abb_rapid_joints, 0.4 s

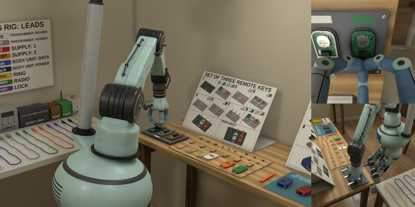R joints -53 57 71 -8 48 -20, 355 505 23, 0 0 -100, 21 98 0, 0, tips 0 -7 134, 7 4 134, -7 4 134. Torso joints 287. Base. Camera -509 -1327 770, 40 87 -30, 91 -41 2
MoveAbsJ [-53.0,56.8,70.6,-7.8,48.3,-20.0], vmax, fine, tool0;
g_MoveTo 0.0;
Set_thumb [0.0,-7.4,133.5];
Set_index [6.8,4.3,133.8];
Set_middle [-7.2,4.2,133.7];
Set_torso [286.7];
Set_base [0.0,0.0,0.0];

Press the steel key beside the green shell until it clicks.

MoveAbsJ [-52.7,58.9,69.6,-7.8,47.3,-20.1], vmax, fine, tool0;
Set_thumb [0.0,3.0,126.9];
Set_index [-5.0,-2.6,124.0];
Set_middle [4.9,-2.6,123.9];
Set_base [0.0,-0.1,0.0];
